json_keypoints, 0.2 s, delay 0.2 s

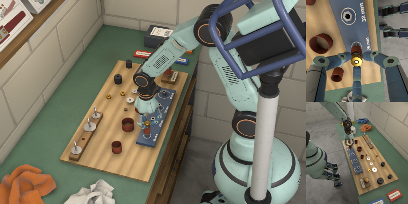R 373 -34 112, -1 0 -100, -72 70 1, 27, tips 0 -22 146, 19 11 146, -18 11 147. Base. Camera 47 1005 1268, 20 -69 -69, -96 -28 0
{"arm": {"points": [374.6, -34.0, 232.4, 389.8, -50.8, 112.2, 356.3, -18.1, 112.5], "thumb": [0.0, -21.5, 146.3], "index": [18.6, 11.0, 146.3], "middle": [-18.5, 10.6, 146.7]}, "base": [0.0, 0.0, 0.000]}

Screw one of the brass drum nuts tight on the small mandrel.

{"arm": {"points": [374.5, -34.0, 232.4, 381.9, -43.1, 112.3, 364.1, -25.8, 112.5], "thumb": [0.0, -10.9, 142.4], "index": [5.1, 3.0, 140.4], "middle": [-4.0, 2.5, 139.8]}}
